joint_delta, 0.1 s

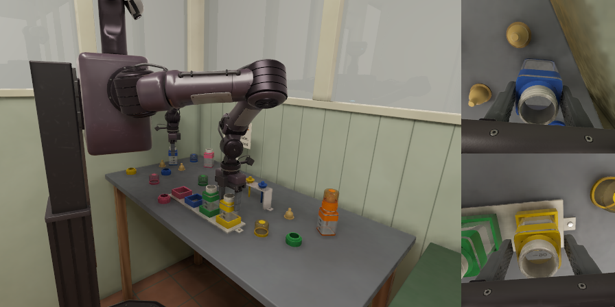R joints 100 38 -124 118 -62 -6 -27, 378 -149 83, 0 0 -100, 24 -97 0, 66. L joints 98 77 -124 70 -66 10 -114, 411 593 74, 0 0 -100, 32 95 0, 53. Torso joints 770. Base. Camera -63 -914 518, 48 83 -27, 87 -49 4

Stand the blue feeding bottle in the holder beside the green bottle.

L500500500500499500500493 B500500500
